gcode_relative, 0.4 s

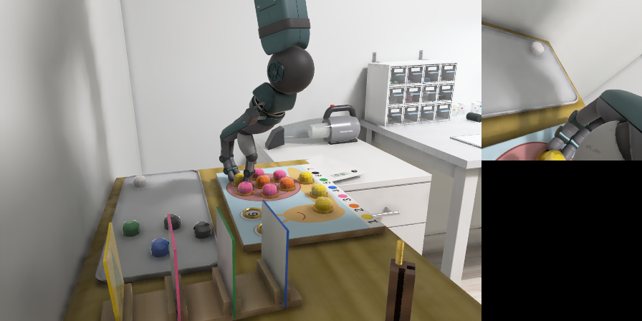R 380 -276 834, 1 -1 -100, 73 -68 2, 20, tips 16 27 124, 22 63 126, 4 63 125. Camera 323 413 1085, 7 -95 -30, -100 -7 -4

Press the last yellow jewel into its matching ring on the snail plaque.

G91 G1 X1.1 Y-2.2 Z11.6 A0.0 B0.0 C0.0 S44.0
M100 (thumb) -0.1 -9.7 0.2
M100 (index) -0.7 16.5 0.2
M100 (middle) -0.1 13.8 0.2
